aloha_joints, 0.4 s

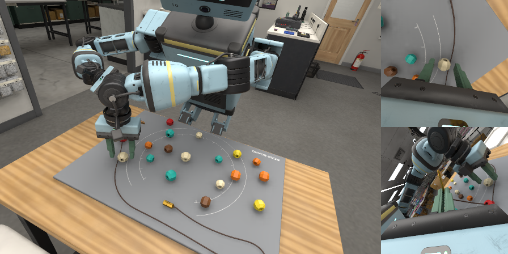R joints 84 67 -63 124 -16 20 -50, 472 -120 161, 29 96 1, 74 -22 -64, 4. L joints 130 -4 -108 55 107 -81 82, 597 -34 34, -1 1 -100, 44 -90 -1, 48. Torso joints 327. Base. Camera 961 307 475, -78 -29 -56, -42 90 11
[2.272, -0.071, -1.877, 0.954, 1.872, -1.411, 1.438, 0.43, 1.465, 1.173, -1.099, 2.165, -0.288, 0.348, -0.879, 0.03, 0.327, 0.000, 0.000, 0.000]

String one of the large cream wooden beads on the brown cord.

[2.248, -0.072, -1.882, 0.951, 1.855, -1.393, 1.440, 0.07, 1.465, 1.173, -1.098, 2.165, -0.287, 0.349, -0.879, 0.00, 0.327, 0.000, 0.000, 0.000]
